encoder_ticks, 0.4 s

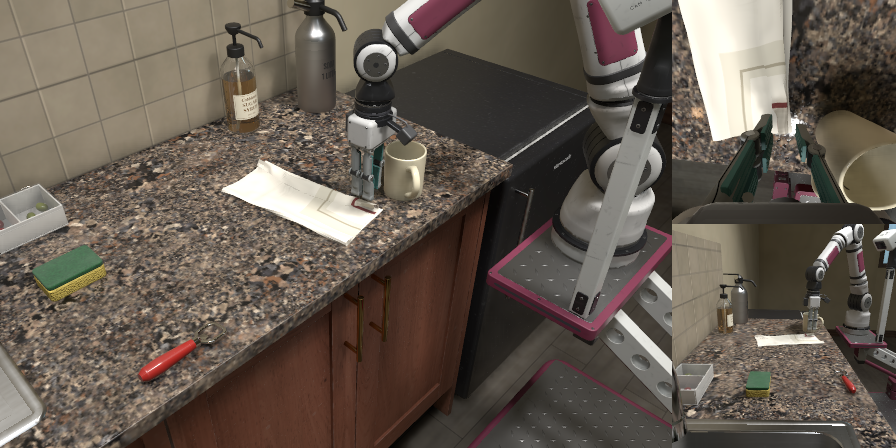R joints -34 16 8 115 -3 48 36, 636 287 58, 1 1 -100, 13 -99 -1, 29. Torso joints 350. Camera 15 989 669, 57 -56 -60, -71 -71 -1
1657,2233,2136,3355,2014,2596,2460,29,350

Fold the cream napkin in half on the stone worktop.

1651,2256,2136,3360,2009,2576,2469,36,350
